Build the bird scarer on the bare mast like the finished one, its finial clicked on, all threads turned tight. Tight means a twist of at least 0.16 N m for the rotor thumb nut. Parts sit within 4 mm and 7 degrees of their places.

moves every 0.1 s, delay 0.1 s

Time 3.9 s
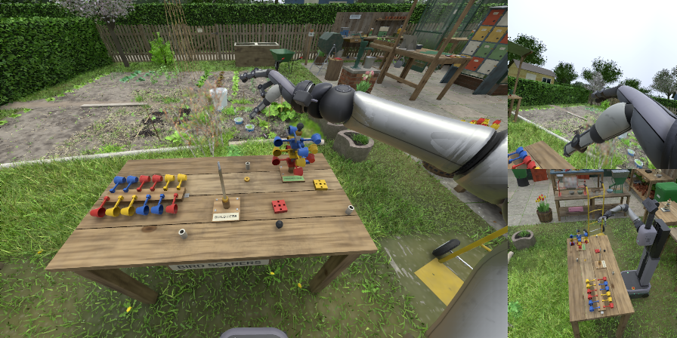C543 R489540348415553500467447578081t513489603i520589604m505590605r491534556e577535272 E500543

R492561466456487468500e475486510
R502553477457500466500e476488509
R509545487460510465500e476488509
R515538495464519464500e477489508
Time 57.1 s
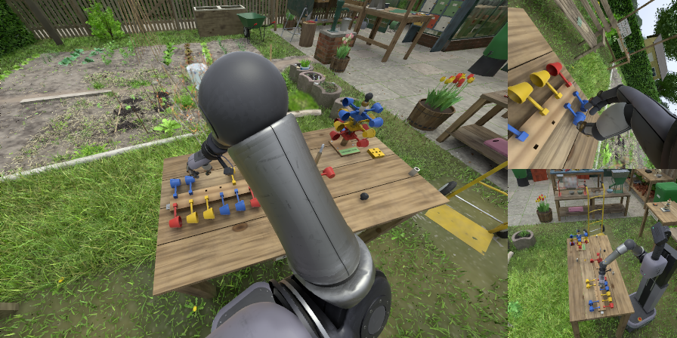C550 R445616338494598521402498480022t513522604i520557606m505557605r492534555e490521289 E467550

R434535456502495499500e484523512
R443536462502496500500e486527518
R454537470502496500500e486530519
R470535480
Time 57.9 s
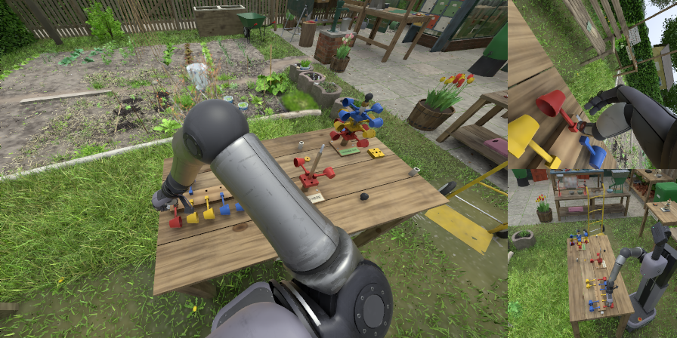C550 R420637321494597523404500473022t513522604i520557606m505557605r492534555e483536297 E467550

hold
hold
R501507499
R502514498499500500500t500502500i500497500m500497500
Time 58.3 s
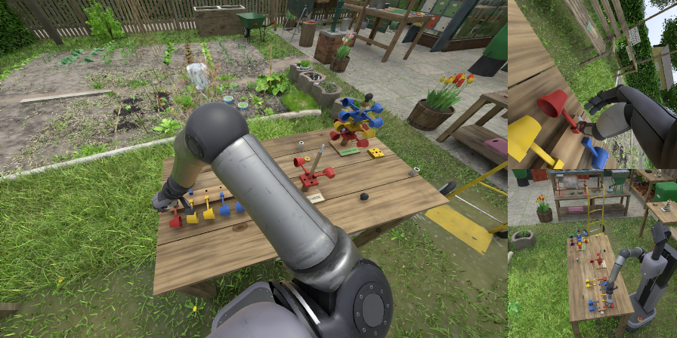C550 R420639321494597523404500473022t513522604i520557606m505557605r492534555e483536297 E467550

R502522498t500504499i500497499m500498499
R502524498t500502500m500498500
R501523498t500504499i500497499m500498499
R501520498t500500501i500500501m500499500
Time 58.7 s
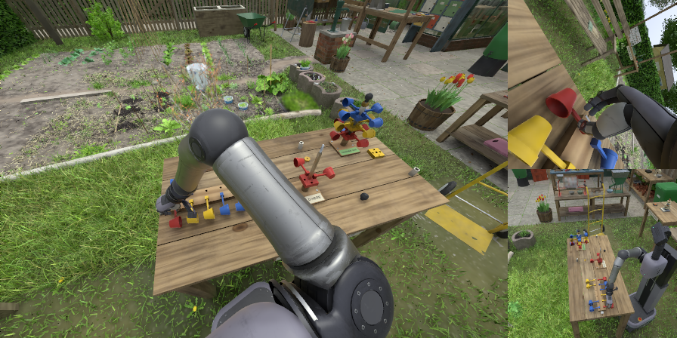C550 R420645320494597522404500473016t513525604i520554605m505554605r492534555e482541300 E467550

Rt500503499i500499500m500498499
R500507499t500498500i500501500m500501500
Rm500501501
Rt500501501i500497500m500497501
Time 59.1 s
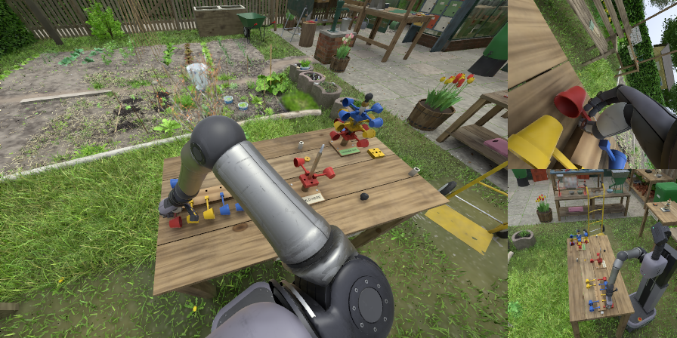C550 R420649320494597522404500473017t513525604i520554605m505554605r492534555e482544301 E467550

hold
Rm500495500
Rt500505500i500496500m500495500
Rt499505500i500496500m500495500
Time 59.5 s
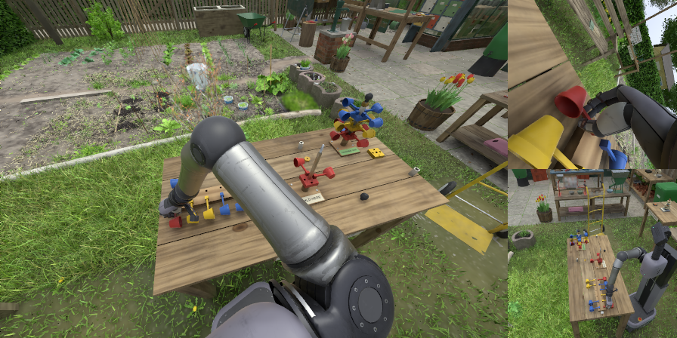C550 R420649320494597522404500473007t513529605i520549605m505548606r492534555e482544301 E467550

Rt499505500i500496500m500495500
Rt500505500i500496500
Rt500500499i500495500m500500499
Rt500505498i500499499m500497498
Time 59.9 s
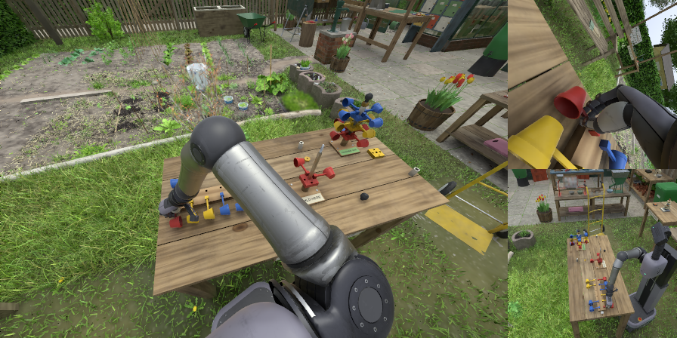C550 R420649320494597522404500473003t513531605i520546606m505547606r492534555e482544301 E467550

Rt501510496i499497498m500494497r500500499
Rt502516494i499495497m500492496r500500497
hold
R501498499i499494498
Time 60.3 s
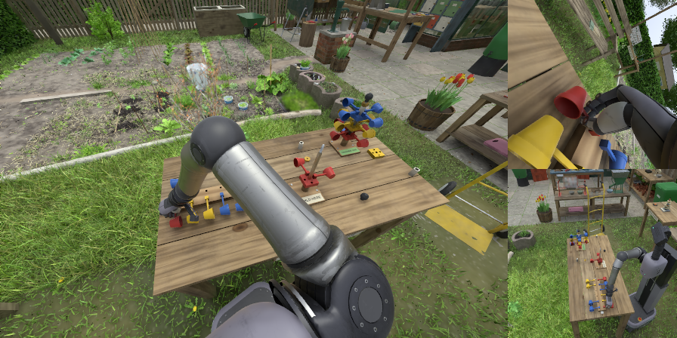C550 R420649320494597522404500473001t513532604i520546605m506546605r492534553e482544301 E467550

R501494499r500500498
R500489499r500500498
R500484499r500500498
R500480499
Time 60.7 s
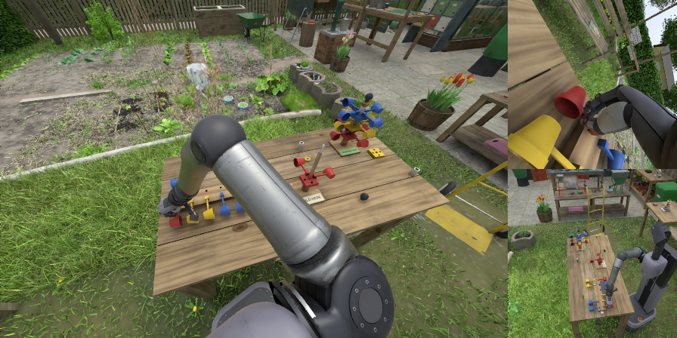C550 R420647320494597522404500473001t513532604i520546605m506546605r492534551e482542301 E467550

R500477499r500500498
R500476499
R500481499
Rr500501498
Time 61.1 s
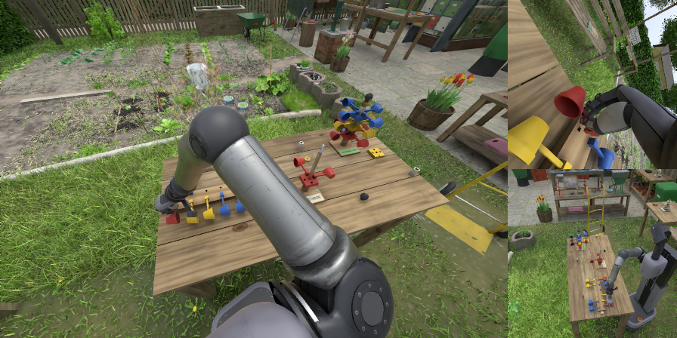C550 R420640320494597522404500473001t513532604i520546605m506546605r492534549e483537298 E467550

hold
hold
hold
R502491499t502514495r500501499
R506483500
